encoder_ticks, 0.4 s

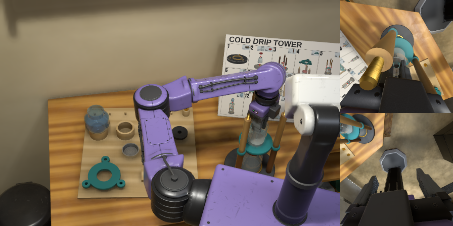R joints 146 42 68 122 101 104 -142, 342 -109 409, 0 0 -100, 0 -100 0, 94. L joints 86 33 95 96 -56 -114 -14, 510 95 224, 0 0 -100, -91 40 0, 18. Torso joints 814. Base. Camera -529 100 1377, 65 17 -74, 28 -96 2
3711,2521,2826,3434,3198,3233,431,94,3025,2421,3134,3135,1415,749,1893,18,814,0,0,2048

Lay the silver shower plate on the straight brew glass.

3713,2521,2827,3432,3199,3236,429,94,3136,2413,3134,3115,1556,670,1934,18,813,0,0,2048
